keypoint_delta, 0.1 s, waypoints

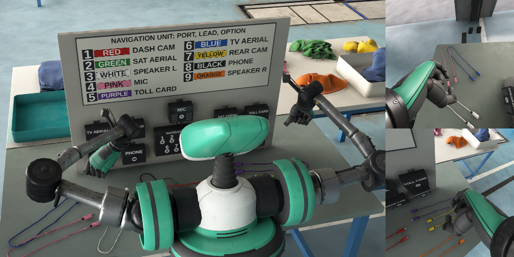R 387 1009 1495, -42 91 0, 56 26 79, 12, tips 17 28 106, 18 66 107, 6 43 75, -10 40 66, -21 39 60. L -286 1066 1278, -12 92 38, 73 -18 66, 14, tips 17 -27 106, 17 -68 108, 6 -44 74, -10 -40 66, -21 -39 60. Base. Camera 1272, 2 57 82, 100 -3 0

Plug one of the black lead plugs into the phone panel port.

R499500501503500503498498495t500499500i499500500m500500499r500501500l500500500 L515506500481502492493500493t500499500i500500500m500500500r500500500l500500501 B500500500
